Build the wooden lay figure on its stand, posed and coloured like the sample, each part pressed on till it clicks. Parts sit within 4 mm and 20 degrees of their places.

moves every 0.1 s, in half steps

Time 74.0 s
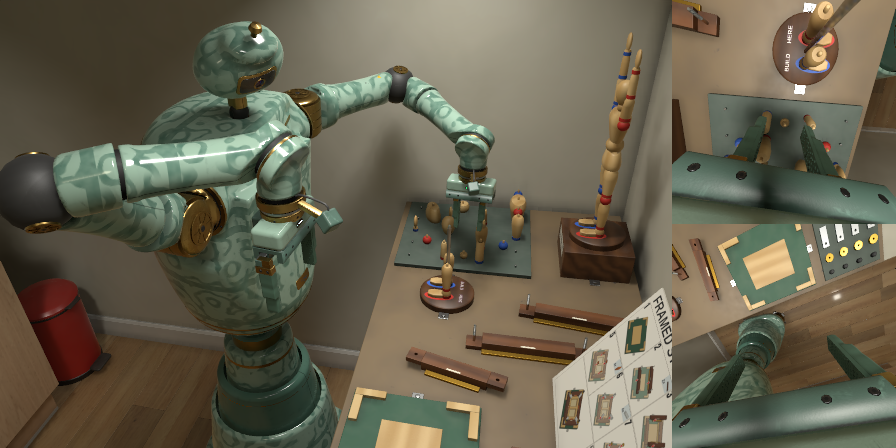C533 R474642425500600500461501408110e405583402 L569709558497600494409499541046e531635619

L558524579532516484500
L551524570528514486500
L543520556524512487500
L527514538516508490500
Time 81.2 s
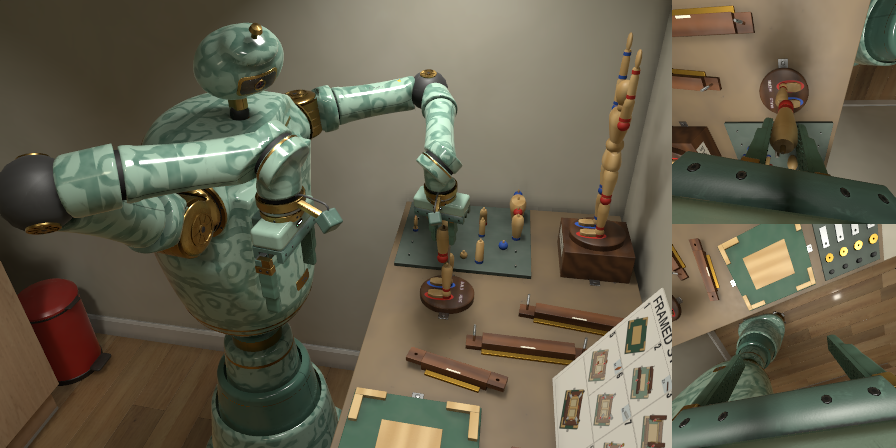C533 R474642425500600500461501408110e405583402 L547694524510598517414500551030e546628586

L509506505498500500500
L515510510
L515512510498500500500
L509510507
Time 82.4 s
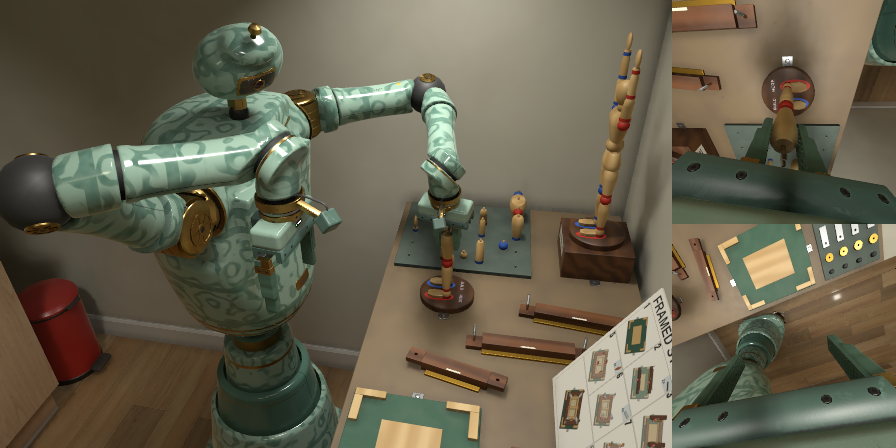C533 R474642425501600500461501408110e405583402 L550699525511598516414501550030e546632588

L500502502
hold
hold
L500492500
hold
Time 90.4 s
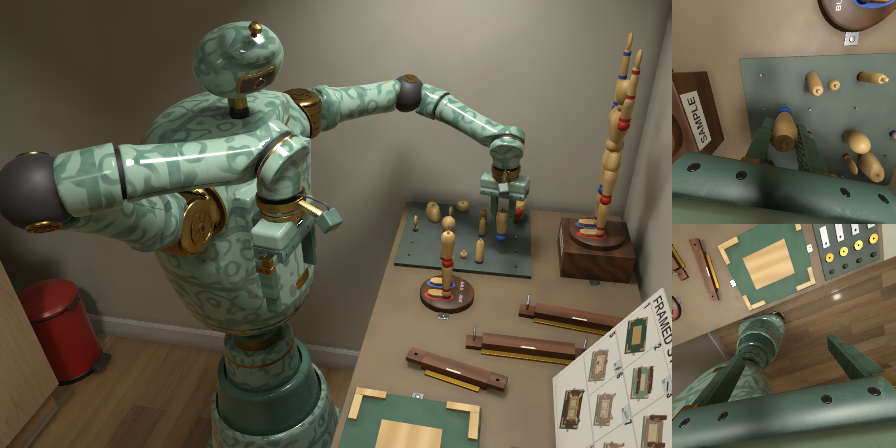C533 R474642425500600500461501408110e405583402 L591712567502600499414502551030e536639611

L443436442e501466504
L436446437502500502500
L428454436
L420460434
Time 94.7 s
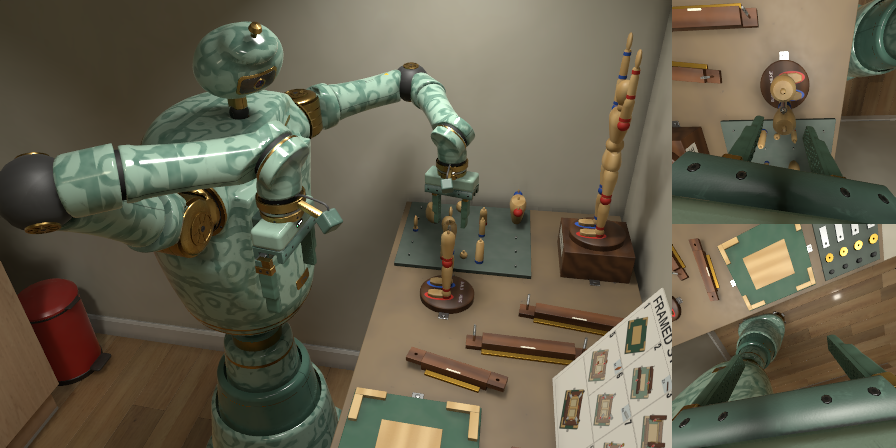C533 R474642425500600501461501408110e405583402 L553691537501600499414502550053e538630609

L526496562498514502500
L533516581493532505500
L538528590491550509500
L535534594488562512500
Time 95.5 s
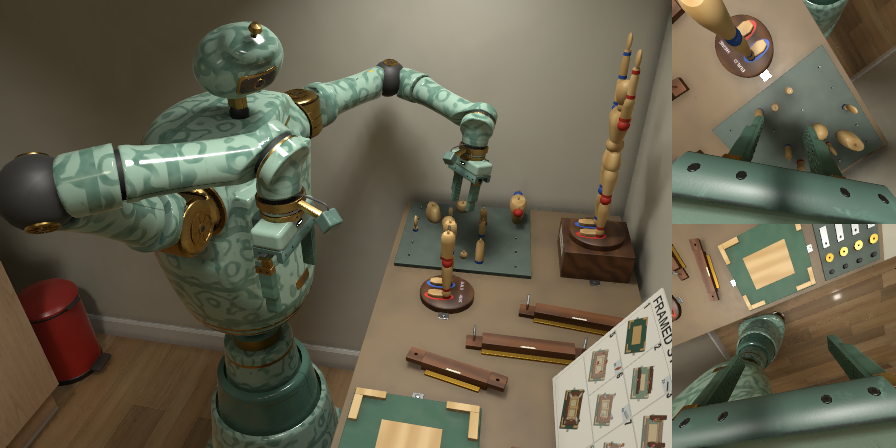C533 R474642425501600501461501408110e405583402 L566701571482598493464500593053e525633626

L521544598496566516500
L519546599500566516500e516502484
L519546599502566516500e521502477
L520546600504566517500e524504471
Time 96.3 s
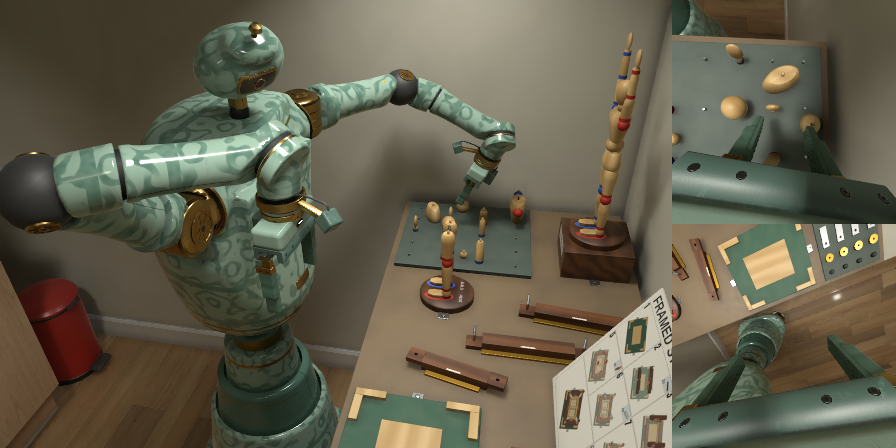C533 R474642425501600500461501408110e405583402 L575719610463591520547500588053e533638617

L520532573509548509500
L512520544507532505500
L505508519
hold
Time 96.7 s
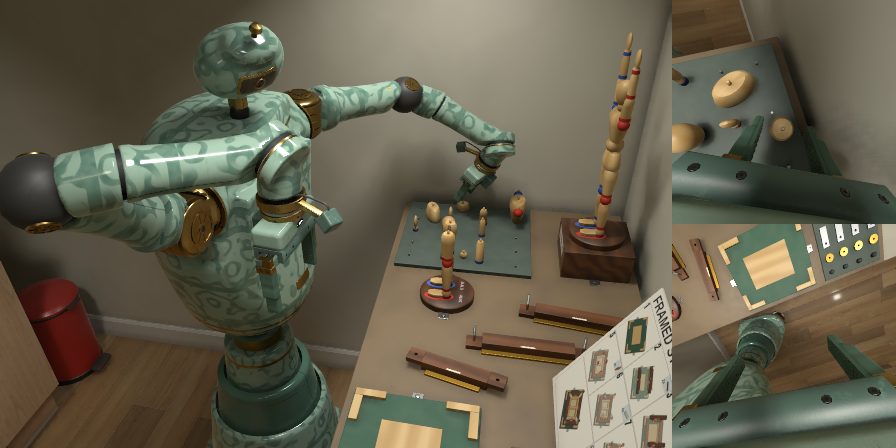C533 R474642425500600500461501408110e405583402 L578725624466587535571500571053e535641613

hold
hold
hold
L500524498500502500500
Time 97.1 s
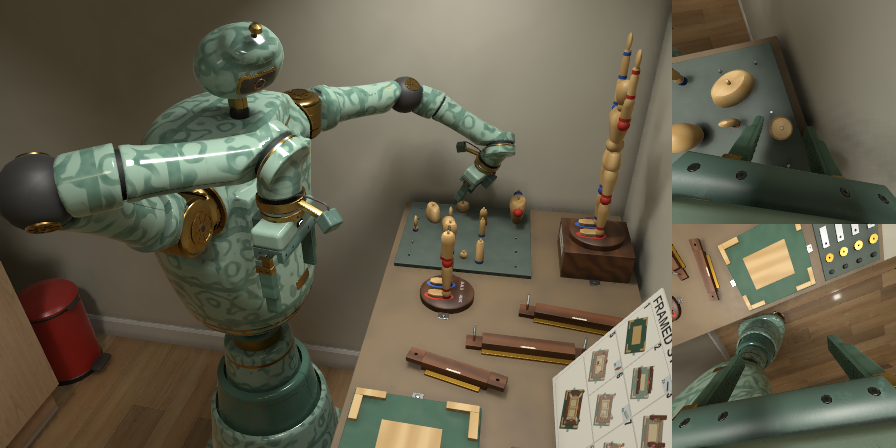C533 R474642425500600500461501408110e405583402 L578726623466587535571499571053e535641613

L500546498
L498550500
L500540500
L500524500
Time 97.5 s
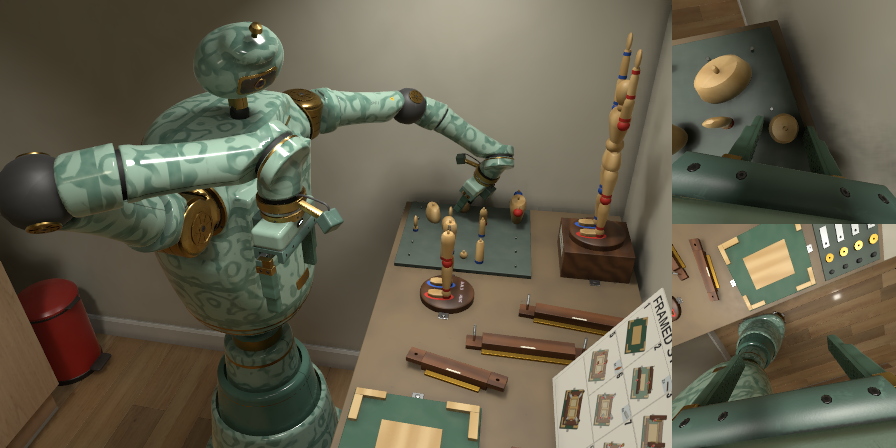C533 R474642425500600500461501408110e405583402 L578735623466587535571500570053e536647609

hold
hold
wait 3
L500498502
hold
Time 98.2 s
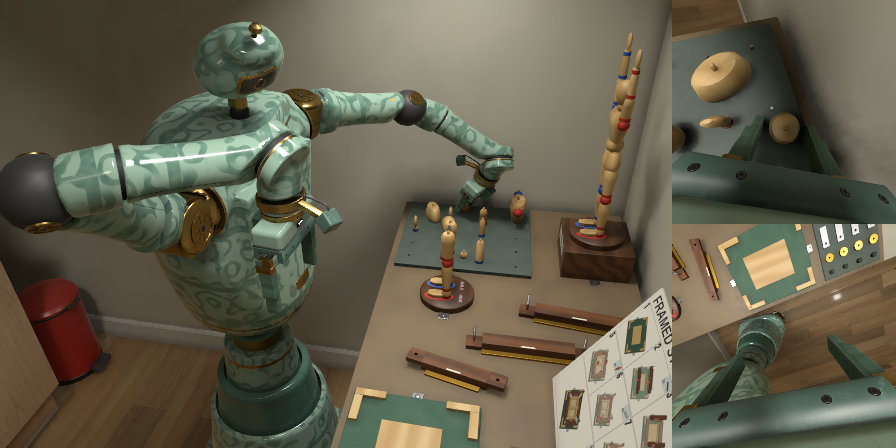C533 R474642425500600500461501408110e405583402 L578736623466587535571499570053e536648609

hold
hold
L500498500500500500460
L500498500500500500460
L500500500500500500460
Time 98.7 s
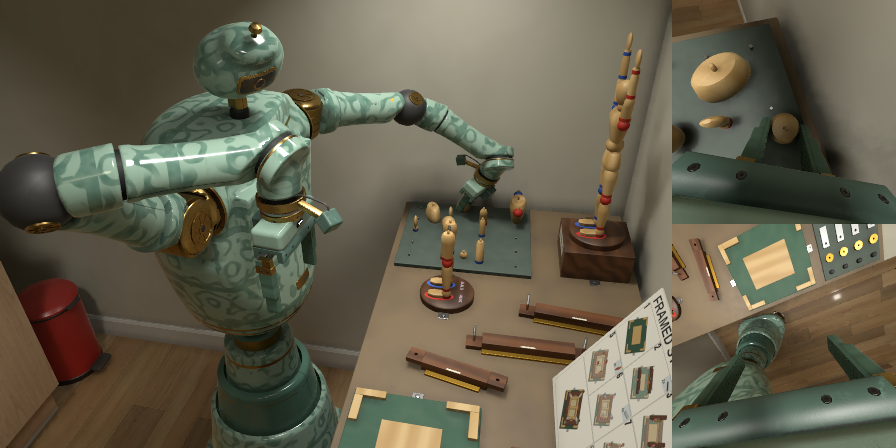C533 R474642425500600500461501408110e405583402 L578735623466587535571500570036e536648609

L500500500500500500490
L498488500500502500490
L494466499500502500490
L478446495500504500500
L455432488498508500500
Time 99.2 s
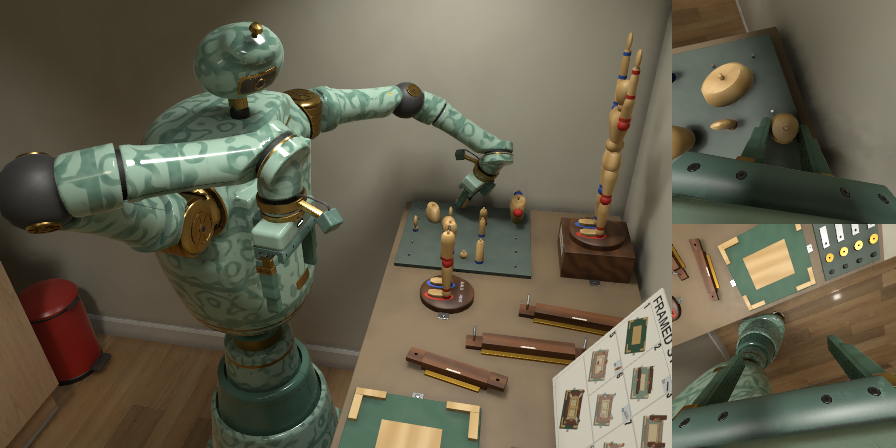C533 R474642425500600501461501408110e405583402 L577729623467587536573499569036e534642614

L430438480500510502500
L415454474500510502500e439472572
L415476472500510502500
L431494474500508502500
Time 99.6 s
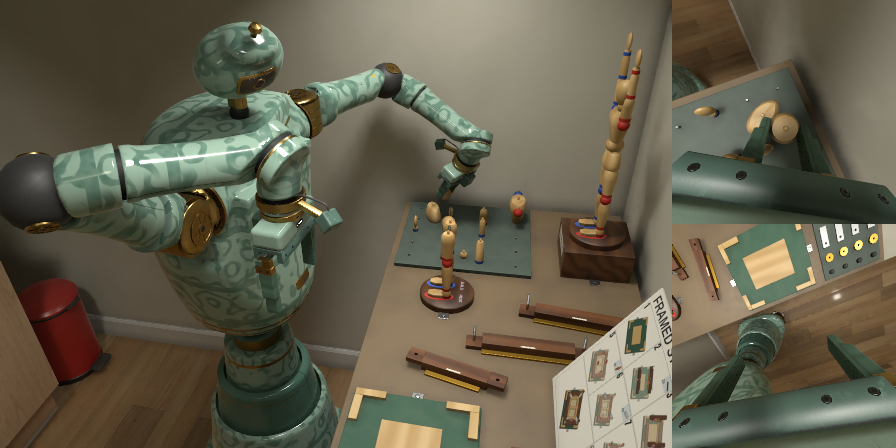C533 R474642425500600501461501408110e405583402 L561720618471588538578499563036e523635628

L452504479
hold
hold
hold
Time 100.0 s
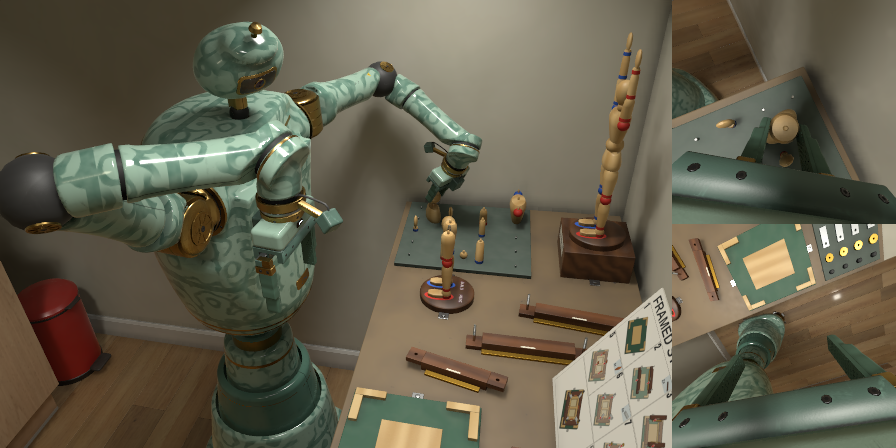C533 R474642425500600500461501408110e405583402 L556720616470587539579500561036e520635631

L497508504
L495518505
L495520503
L500518502
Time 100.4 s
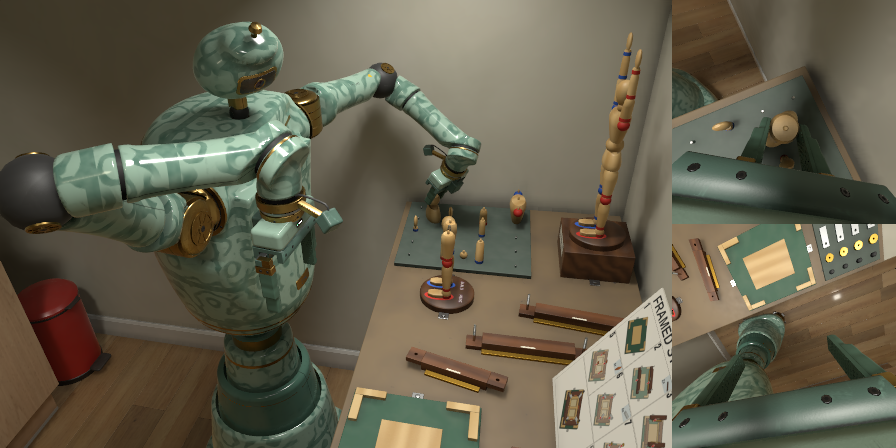C533 R474642425500600500461501408110e405583402 L555723617470587539579500561036e521636630

L500516500
L500522500
L500526502
L502524502
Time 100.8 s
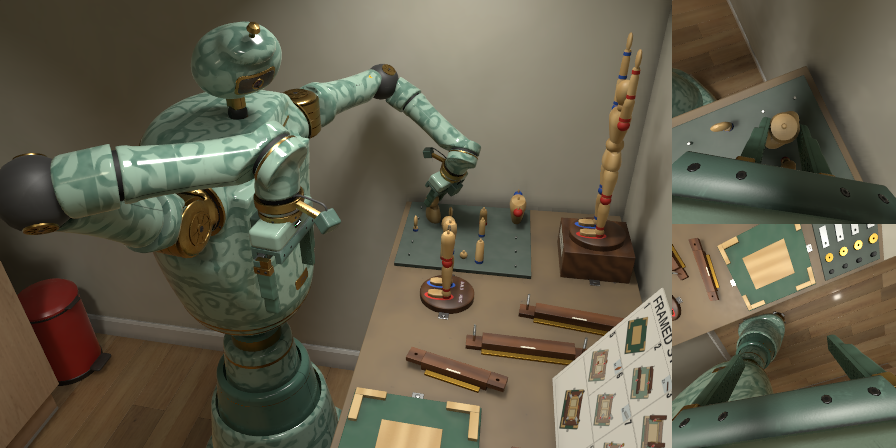C533 R473642425501600501461501408110e405583402 L554725616470587540579499562036e522637629

L504522503
hold
hold
hold
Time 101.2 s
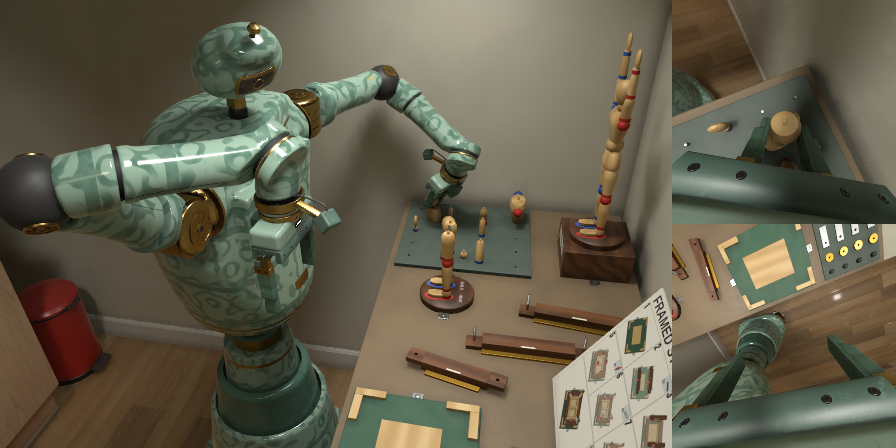C533 R473642425501600501461501408110e405583402 L554726617469587539579499562036e522637629

L504514501
L504516501
L504518501
hold
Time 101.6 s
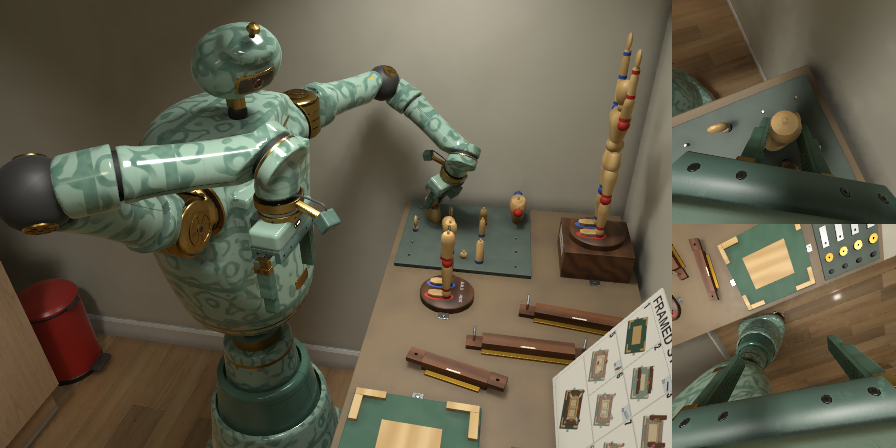C533 R473642425501600501461501408110e405583402 L554726617469587540579500562036e522637629

hold
hold
L506516501
L506518501
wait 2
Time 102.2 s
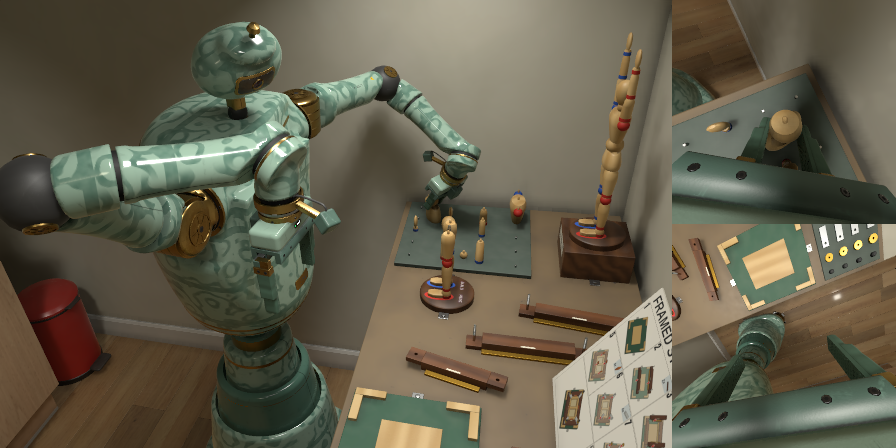C533 R473642425501600501461501408110e405583402 L554727616469587539579500562035e523638628

hold
L504518503
L506520503
L506520503
hold
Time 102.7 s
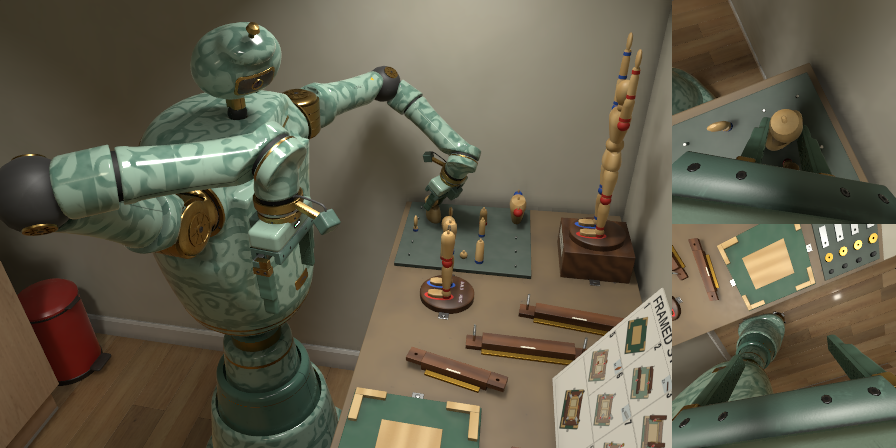C533 R473642425501600501461501408110e405583402 L554728616469587539578500562036e523638628

hold
L505498505
L505482505
L502470502
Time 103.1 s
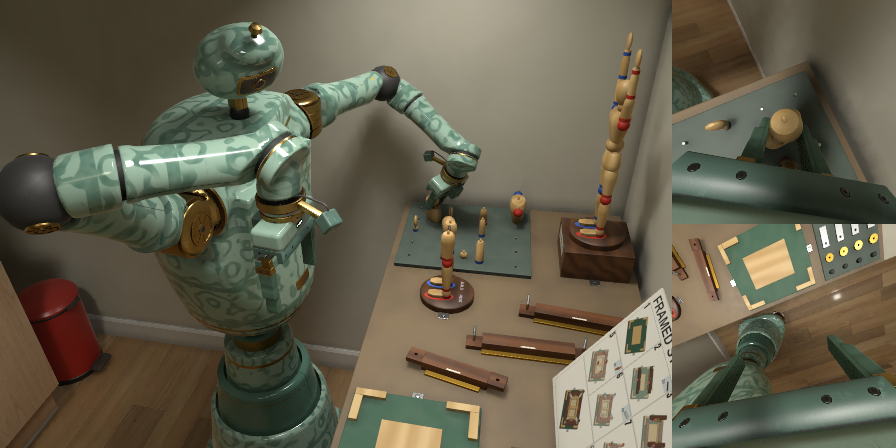C533 R474642425500600501461501408110e405583402 L555726617470587539579500561036e522637629

L496466499
L496466499
L500472500
L500484500
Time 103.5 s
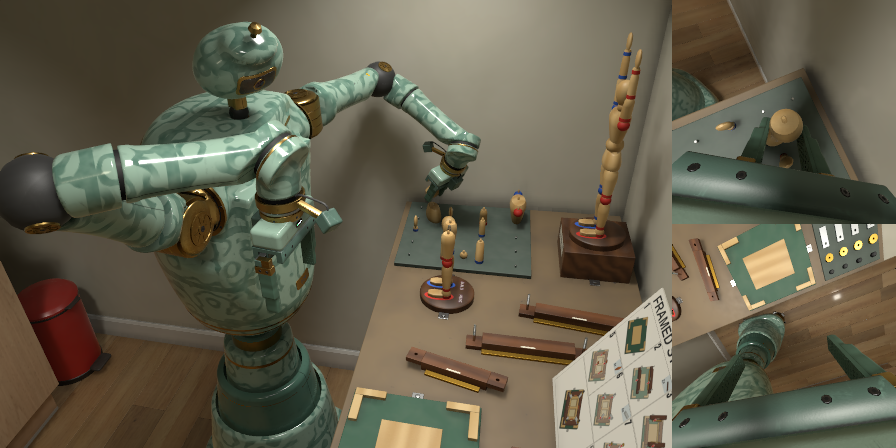C533 R474642425501600500461501408110e405583402 L555720617471587538579500561036e519635632

L500494500
hold
hold
L489496476
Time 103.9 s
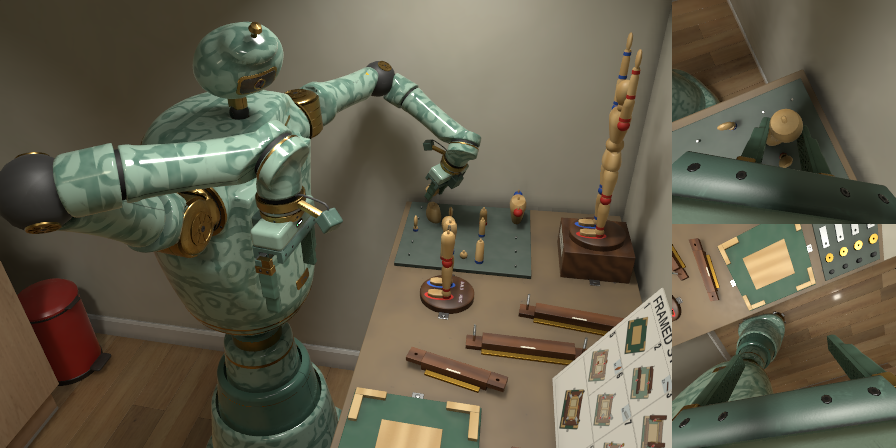C533 R474642425500600500461501408110e405583402 L555719616470587539579500562036e519635632

L479494447500502500500
L469500417495508495500
L466512396487512490500
L475532391480514487500
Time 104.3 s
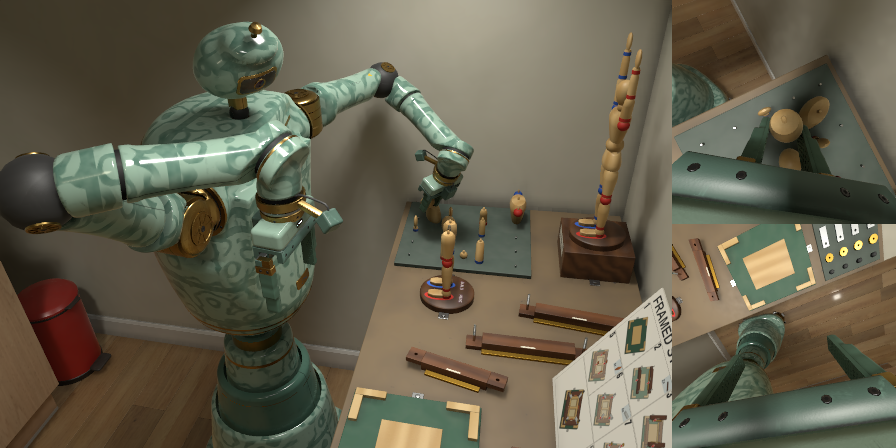C533 R474642425500600500461501408110e405583402 L549720598477590536583499556036e521636630

L486550395478516487500
L498558415481512489500e533520464
L507554438487508492500e531520464
L507534467492504497500e517512480
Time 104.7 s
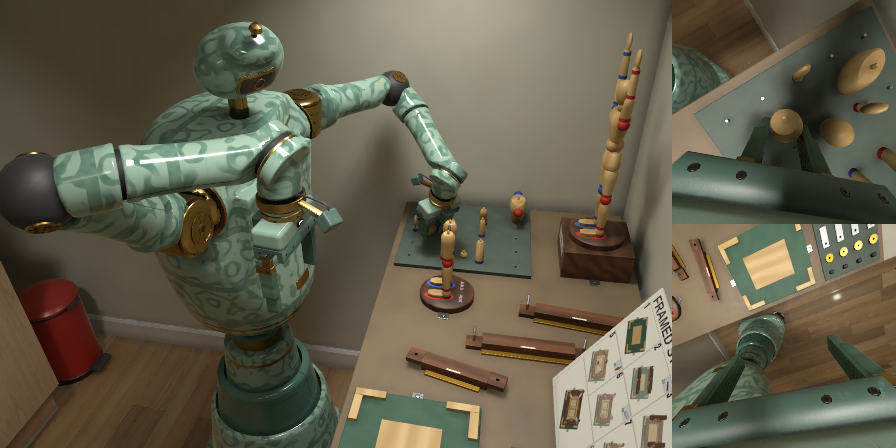C533 R474642425500600500461501408110e405583402 L548731583485595527587499550036e528639623

L504514488e505504495
hold
hold
L500510500
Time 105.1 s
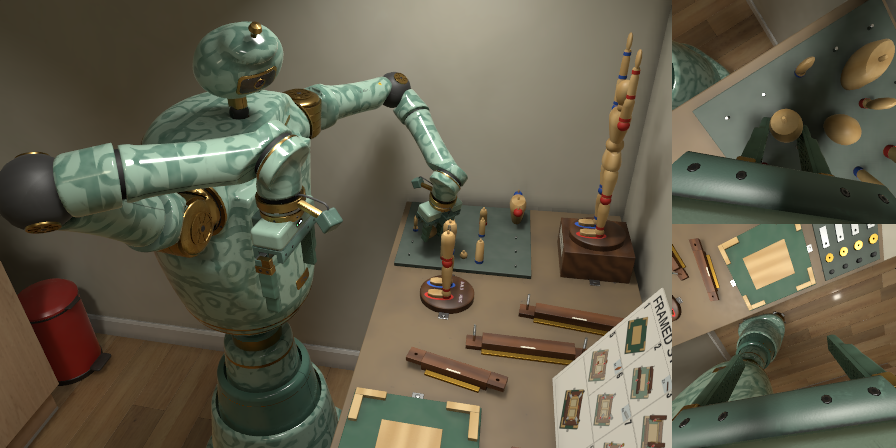C533 R474642425500600500461501408110e405583402 L549732582486595526587499549036e528640622

L500520502
L500522502
L500516500
L500510500
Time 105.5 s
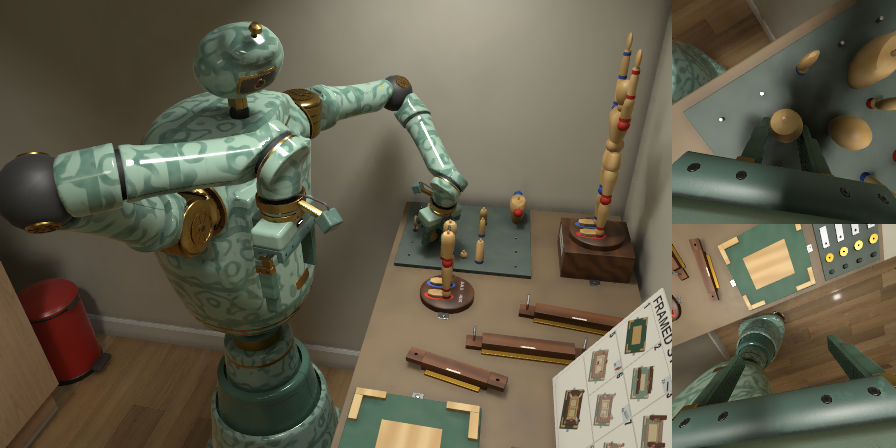C533 R474642425500600500461501408110e405583402 L549736582485595527587500549036e529642621

L500506500
L500504500
hold
L500502500
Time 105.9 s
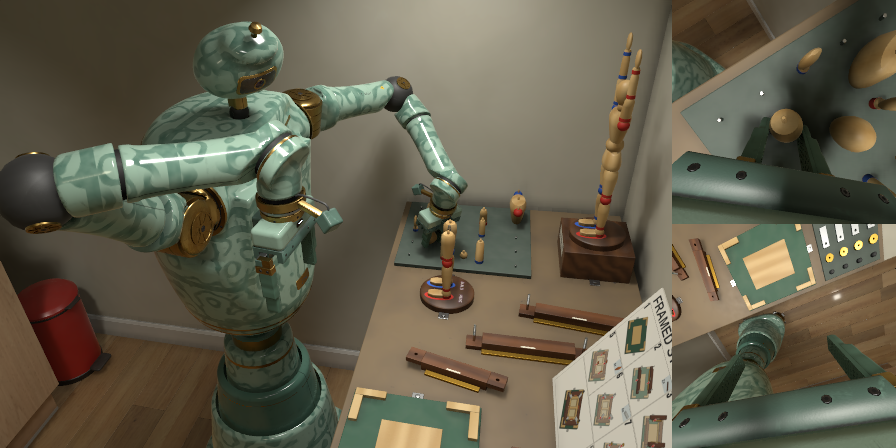C533 R474642425500600500461501408110e405583402 L549737582485595527587499549036e529642620

hold
hold
L498500500498500500524
hold
hold
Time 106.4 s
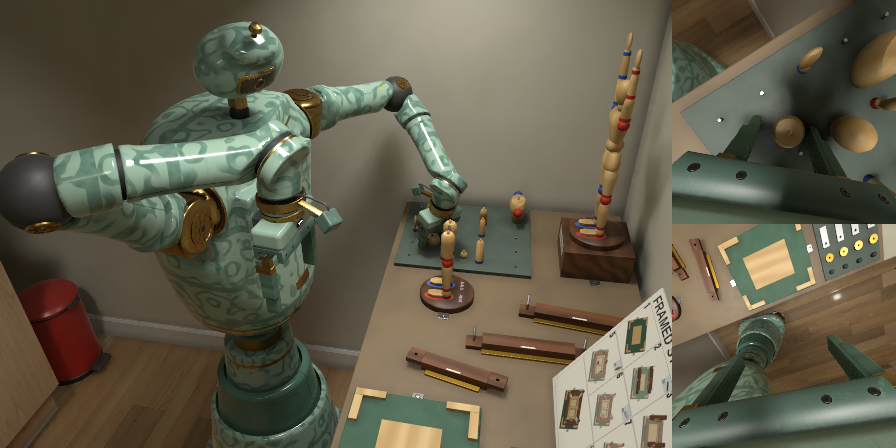C533 R474642425500600500461501408110e405583402 L549737582486596526587500549060e529643621

hold
L500498502
L500488500498494498500
L500480498497486495500
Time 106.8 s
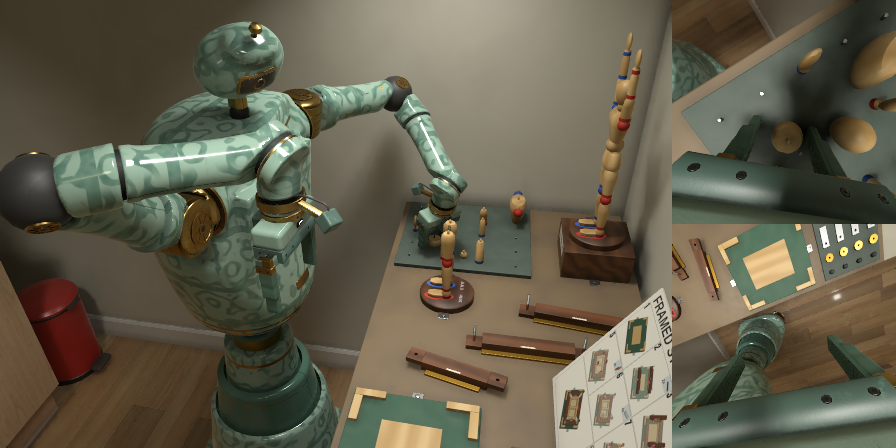C533 R474642425500600501461501408110e405583402 L549736582486596525586500551060e529642621

L500478498493476495500
L500482498491468493500
L500486498489466490500
L498486498489466490500
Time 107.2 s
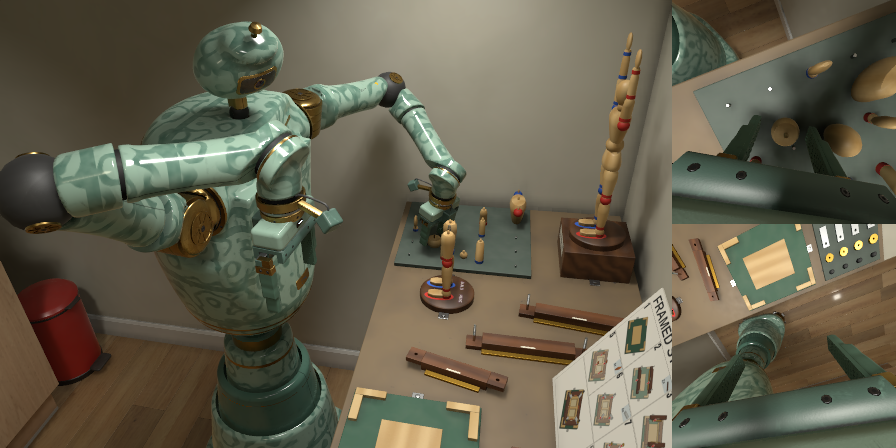C533 R474642425500600500461501408110e405583402 L549733582486598517574499567060e525641626

L500486498489464490500
L502486500491464491500
L502486500491464489500
L504484501491466489500
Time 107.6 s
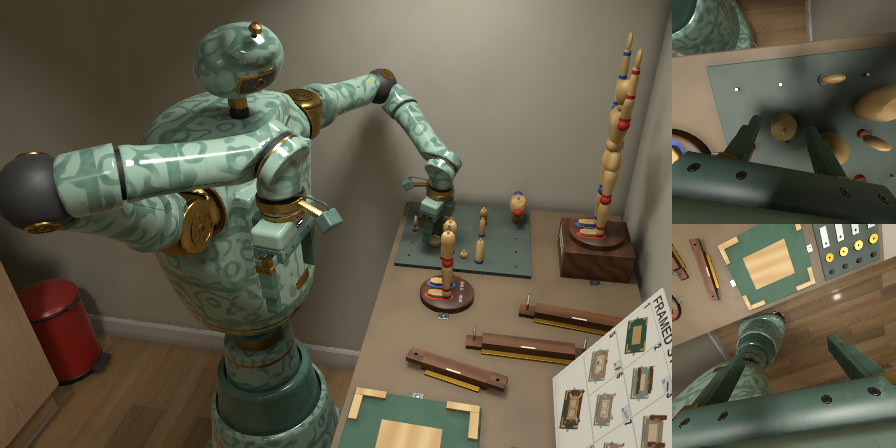C533 R474642425500600501461501408110e405583402 L549730581491599507554499584060e519640631

L502486502493466489500
L503486505494466487500
L503488505495470489500
L503490505497476492500
